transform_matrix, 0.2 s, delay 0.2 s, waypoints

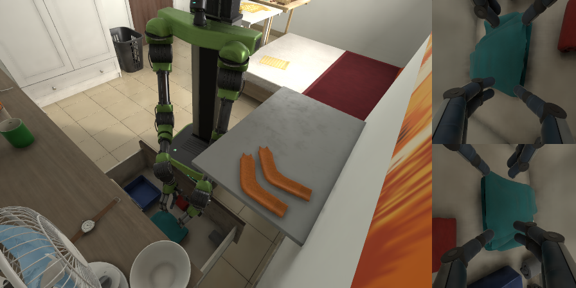R 595 192 419, 57 27 -77, 82 -11 57, 32, tips 0 -25 146, 12 24 147, -12 24 146. L 613 309 418, 51 -29 -81, -82 12 -56, 31, tips 0 25 146, 12 -23 146, -12 -23 147. Base. Camera 945 617 1487, -61 -31 -73, -52 85 7
right matrix: -0.063 0.817 0.573 0.595 0.957 -0.113 0.267 0.192 0.283 0.566 -0.775 0.419; gripper: 0.032; thumb: 0.000 -0.025 0.146; index: 0.012 0.024 0.147; middle: -0.012 0.024 0.146
left matrix: -0.256 -0.824 0.506 0.613 -0.949 0.116 -0.292 0.309 0.182 -0.555 -0.812 0.418; gripper: 0.031; thumb: 0.000 0.025 0.146; index: 0.012 -0.023 0.146; middle: -0.012 -0.023 0.147
base: 0.000 0.000 0.000

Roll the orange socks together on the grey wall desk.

right matrix: -0.071 0.801 0.595 0.592 0.958 -0.111 0.264 0.193 0.278 0.588 -0.759 0.441; index: 0.012 0.024 0.146; middle: -0.012 0.025 0.146
left matrix: -0.259 -0.817 0.516 0.610 -0.949 0.114 -0.294 0.309 0.181 -0.566 -0.804 0.440; gripper: 0.030; index: 0.012 -0.023 0.147
base: 0.000 0.000 -0.001
